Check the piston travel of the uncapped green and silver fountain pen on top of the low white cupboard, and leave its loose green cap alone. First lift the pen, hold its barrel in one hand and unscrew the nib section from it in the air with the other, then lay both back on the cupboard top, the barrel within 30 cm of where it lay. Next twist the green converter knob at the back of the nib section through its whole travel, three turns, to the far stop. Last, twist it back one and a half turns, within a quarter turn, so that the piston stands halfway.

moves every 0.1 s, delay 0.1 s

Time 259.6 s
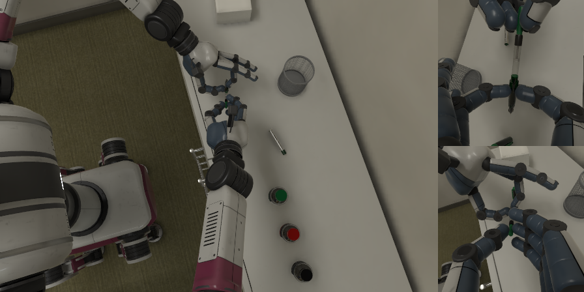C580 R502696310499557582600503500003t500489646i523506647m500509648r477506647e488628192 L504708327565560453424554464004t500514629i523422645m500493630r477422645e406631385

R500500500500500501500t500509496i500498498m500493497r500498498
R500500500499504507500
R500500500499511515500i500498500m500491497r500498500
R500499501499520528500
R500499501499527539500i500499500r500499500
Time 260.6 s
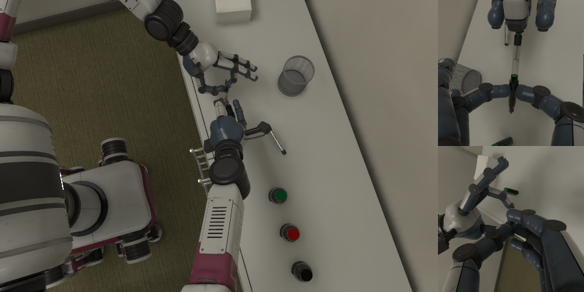C580 R503695310498557582535577447001t500491644i523503645m500510648r477504645e485623195 L504708327565560453424554464004t500514629i523422645m500493630r477422645e406631385

R501500500499532546500
R501500500499532545500
R500499500499532545500
R500500500499532545500
R501501500499532546500
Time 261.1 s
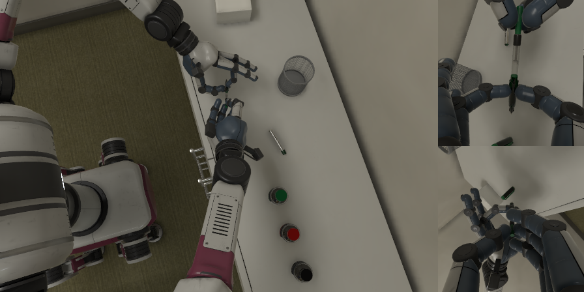C580 R503695310498557582438564454001t500491644i523503645m500510648r477504645e483619198 L504708327565560453424554464004t500514629i523422645m500493630r477422645e406631385

R501501500499532546500
R500500500499530542500
R500500499500519526500
R500500499500507510500
hold
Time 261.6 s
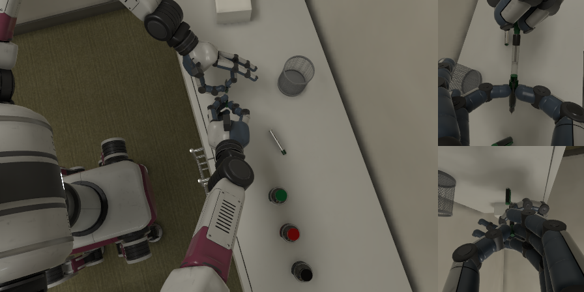C580 R503696310499557582400507493001t500491644i523503645m500510648r477504645e480614203 L504708327565560453424554464004t500514629i523422645m500493630r477422645e406631385

hold
Rt500505498m500492497
R500499499t500502499m500497499
R501498497t500499500i500501500m500501500r500501500
R501495494t500498500i500503500m500502500r500503500
R500492488t500497500i500504500m500503500r500504500
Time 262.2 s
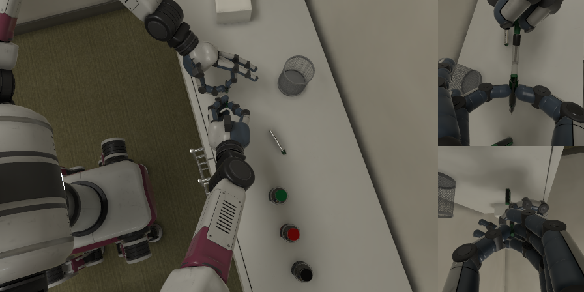C580 R503695309498557582400507493003t500491645i523504645m500511648r477504645e480614203 L504708327565560453424554464004t500514629i523422645m500493630r477422645e406631385

R500490484500498497500t500495500i500505500m500504499r500505500
R503493480500488482500t500488500i500514501m500510499r500514501
R506497478501477467500t500482500i500520501m500515499r500520501 L500501500501500501500
R506500477501471459500t500485500i500517501r500517501 L500504499504500504500
R506500478501470458500 L501506499507500507500
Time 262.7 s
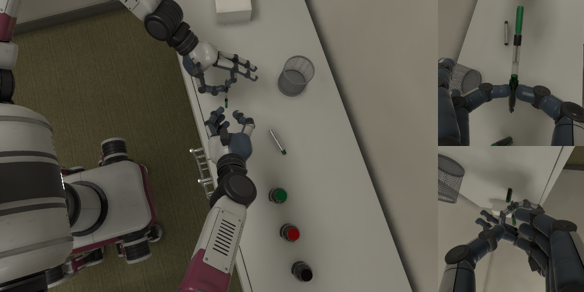C580 R504692301499557582408531477024t500480645i523517646m500521647r477517646e479612194 L504709327565561454424554464004t500514629i523422645m500493630r477422645e406631385

R506499479500470458500m500503500 L500508499510499510500
R505500481500470458500i500502500r500502500 L500511500511499511500
R505500481501470457500e503512474 L501511500512499512500t500496498
R505500482501471458500e503514473 L500512500513500513500
R505500483501471458500 L501511500513500512500
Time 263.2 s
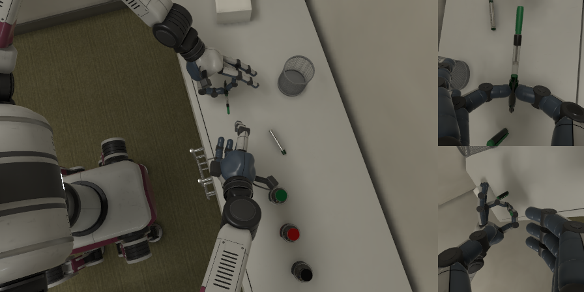C580 R507692290498557582479580444040t500470645i523527646m500528647r477527646e480617180 L504714327553578466415545472004t500514629i523422645m500493630r477422645e417617371

R503500485501470458500 L500511500512499512500
R503501487501470458500 L501511500512499512500
R503501487501470458500 L501511499513500512500
R503501488501470458500 L500511498512500512500e522499471
R502500490501471457500 L500511499511499511500e519502476
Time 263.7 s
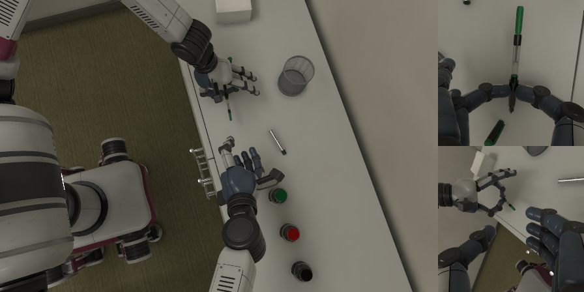C580 R509692282498557582567562459040t500470645i523528646m500528647r477528646e481624168 L504720327534593486407531480004t500514628i523422645m500493630r477422645e429611354

R502500493501471457500 L500514500509499509500
R501501495501472461500 L500518500508500507500
R502501497500482476500 L501517499506500505500
R501500499500494491500 L501514499504500504500
L500507500
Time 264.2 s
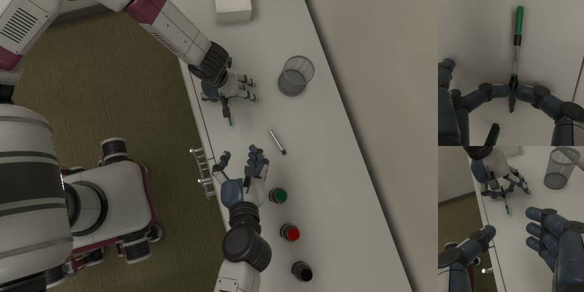C580 R510692278498557582600501501040t500470645i523528646m500528647r477528646e482632162 L503728327519598501403519484004t500514628i523422645m500493630r477422645e439614343

hold
hold
hold
L500500500500500502500t500498499m500503498
L500500500500500504500t500501500m500501500
L500500500499500506500t500502500m500499500
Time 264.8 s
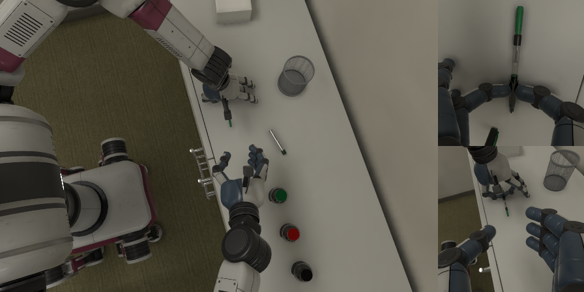C580 R510692278499557582600500502040t500470645i523528646m500528647r477528646e482631161 L503730327516599503403516484004t500514629i523422645m500492630r477422645e440616342

L500496500499500507500t500503500m500497500
L500483500499500507500t500504500m500496500
L500468501499500506500t500507500i500495497m500490500r500495497
L499458504498500505500t500514501i500486492m500483500r500486492
L497458507497499504500t500514500i500484490m500482500r500481489
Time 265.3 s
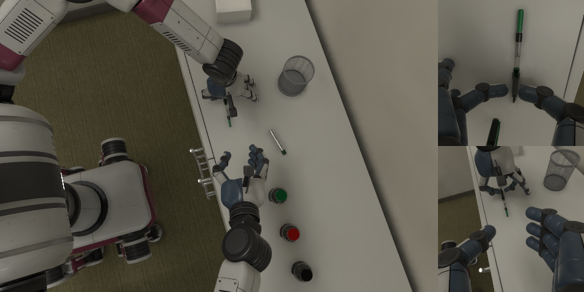C580 R510692278499557582600500502040t500470645i523528646m500528647r477528646e482631161 L503723327505600501401506484014t500519629i523421645m500487631r477421645e439616345

L496469509493495500500t500510500i500487491r500485490
L496481510489492496500i500489492r500489492e477497530
L495487511487491493500
L494488512486490492500i500495496r500496496
L493489512486490492500i500497497
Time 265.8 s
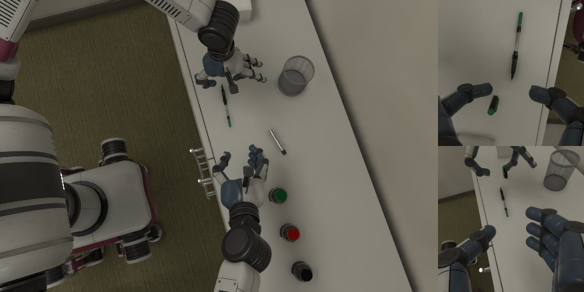C580 R510692278499557582600500502040t500470645i523528646m500528647r477528646e482632161 L501708332509599487404505474044t500532628i523401632m500470631r477399631e428612356

L493490513486490492500
L493490514487491492500
L493490514487491493500
L493490513486490493500
L493491513486490492500
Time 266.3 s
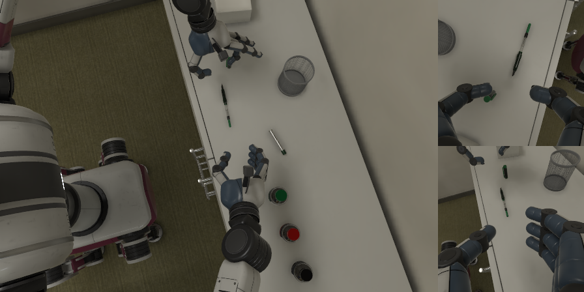C580 R510692278499557582600500502040t500470645i523528646m500528647r477528646e482631161 L498702338527590467411510455045t500532629i523398629m500469631r477398629e412615373

L492491514487491492500
L492490514487491492500
L493490513486490492500
L493491513486490492500
L493491513486491493500
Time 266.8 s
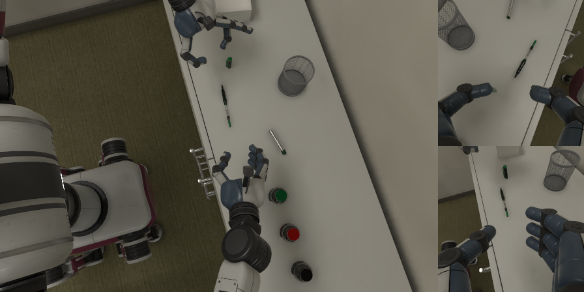C580 R510692278499557582600500502040t500470645i523528646m500528647r477528646e482632161 L494696345547575452422509438045t500532629i523398629m500469631r477398629e394624386

L493491513487491493500
L494492512488491493500
L494493510490492494500
L495494508492494495500
L497495506493496496500
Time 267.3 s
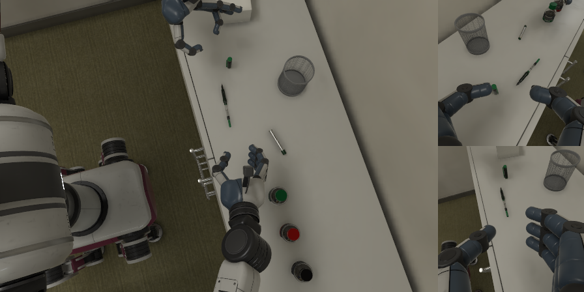C580 R510692278499557582600500502040t500470645i523528646m500528647r477528646e482631161 L491692351563556447435502424045t500532629i523398629m500469631r477398629e379637393

L498498503496498498500
hold
R500500500
hold
hold
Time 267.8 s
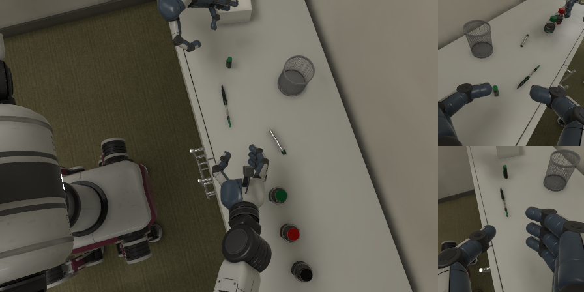C580 R510692278499557582600500502040t500470645i523528646m500528647r477528646e482631161 L490690353568550446438500422045t500532629i523398629m500469631r477398629e375641395

hold
hold
hold
hold
hold
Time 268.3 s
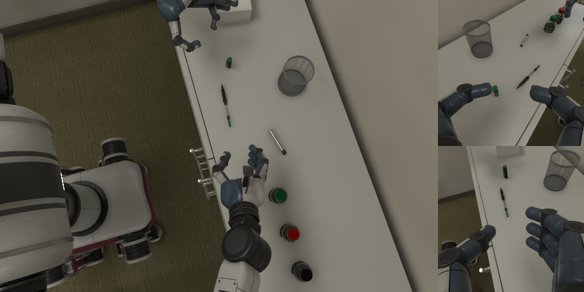C580 R510692278499557582600500502040t500470645i523528646m500528647r477528646e482631162 L490690353567550446438500422045t500532629i523398629m500469631r477398629e375641395

done
